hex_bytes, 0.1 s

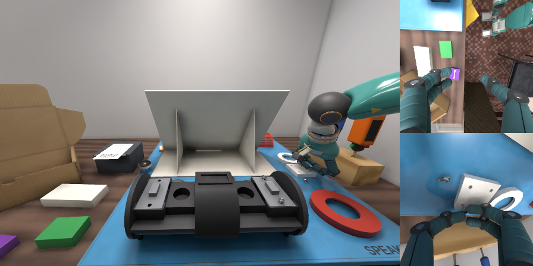R 366 251 384, 34 87 34, -39 -20 90, 0, tips 0 -10 129, 12 8 131, -12 6 130. L -297 99 112, 0 100 0, 1 0 -100, 53, tips 0 36 146, 12 -35 146, -12 -34 147. Base. Head -9 19. Camera 1084, 0 32 95, 100 0 0

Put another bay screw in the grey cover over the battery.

8048077F57D379C801FFF80080080080080080080080080080080080080080080093D800800800800800800800800800800800800800800
